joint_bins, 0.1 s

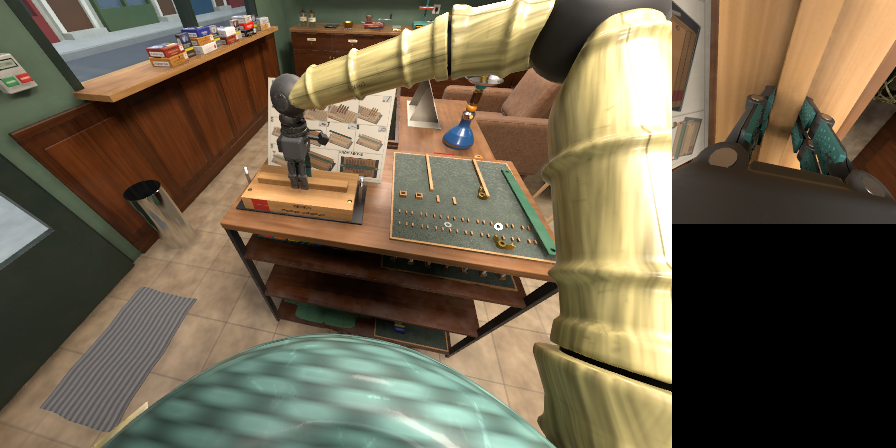R joints 121 7 66 95 121 70 -12, 668 187 78, 0 0 -100, -100 4 0, 32. Torso joints 507. Camera 129 10 493, 66 9 -74, 13 -99 0

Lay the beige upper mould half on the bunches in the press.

128 128 128 128 128 128 128 50 128
